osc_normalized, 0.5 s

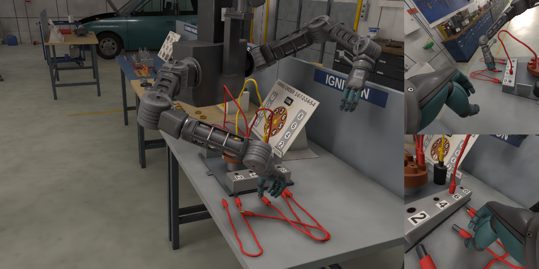R 519 -223 854, -18 2 -98, 16 99 -1, 25, tips 15 27 124, 21 67 125, 4 68 125, -12 68 121. L 571 132 1110, -12 -5 -99, -41 91 1, 28, tips 15 -25 124, 21 -69 125, 4 -68 125, -13 -68 122. Base. Camera 1126 -1072 1500, -68 62 -39, 66 75 2

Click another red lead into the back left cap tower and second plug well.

[0.020, -0.189, 0.012, -0.031, 0.058, 0.499, 0.57, -0.001, 0.001, 0.000, 0.000, 0.000, 0.000, 0.000, 0.000, 0.000, 0.000, 0.000, 0.000, 0.000, 0.000, 0.000, 0.000, 0.000, 0.000, 0.41, 0.000, 0.000, 0.000, 0.000, 0.000, 0.000, 0.000, 0.000, 0.000, 0.000, 0.000, 0.000, 0.000, 0.000, 0.000]
